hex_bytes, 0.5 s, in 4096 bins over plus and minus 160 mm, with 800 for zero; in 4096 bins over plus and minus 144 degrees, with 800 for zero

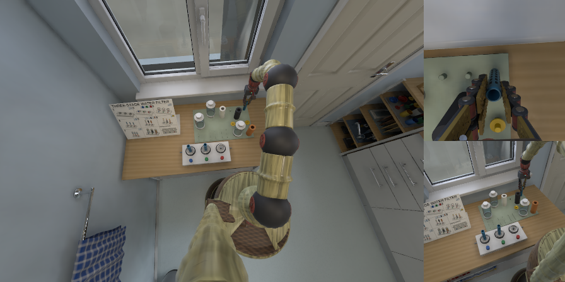R 279 953 693, 0 100 0, 100 0 9, 21. Camera 1063, 0 93 36, 100 0 0

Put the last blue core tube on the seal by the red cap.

7F57F340E800800800EA7
